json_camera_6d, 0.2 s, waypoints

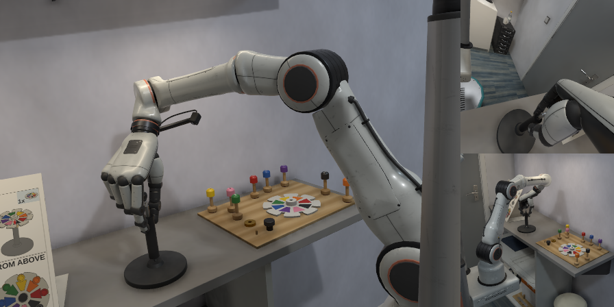R -181 148 843, 10 96 26, -29 28 -92, 8, tips 22 47 176, 22 88 178, 9 64 89, -14 61 79, -31 59 72. Base. Camera 469, -10 -96 -26
{"arm": {"position": [-0.181, 0.148, 0.843], "rotation": [0.953, -0.014, -0.302, -0.287, 0.276, -0.917], "gripper": 0.008, "thumb": [0.022, 0.047, 0.176], "index": [0.022, 0.088, 0.178], "middle": [0.009, 0.064, 0.089], "ring": [-0.014, 0.061, 0.079], "little": [-0.031, 0.059, 0.072]}, "base": [0.000, 0.000, 0.000]}

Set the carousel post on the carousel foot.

{"arm": {"position": [-0.180, 0.151, 0.844], "rotation": [0.953, -0.013, -0.302, -0.287, 0.275, -0.918], "gripper": 0.000, "thumb": [0.022, 0.058, 0.173], "index": [0.024, 0.077, 0.175], "middle": [0.009, 0.064, 0.089], "ring": [-0.015, 0.061, 0.079], "little": [-0.031, 0.059, 0.072]}, "base": [0.000, 0.000, 0.000]}
